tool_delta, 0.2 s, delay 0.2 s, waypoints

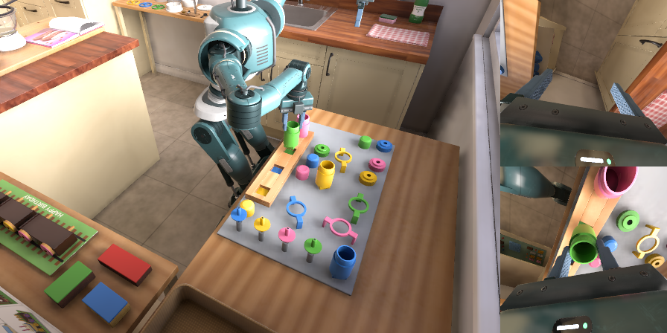R 155 644 916, 0 100 0, 98 0 19, 47. L 484 450 1458, 0 100 0, 32 0 95, 110. Base. Camera 791, 0 68 74, 100 0 0

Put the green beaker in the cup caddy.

R500499511500500500493 L500500500 B500500500
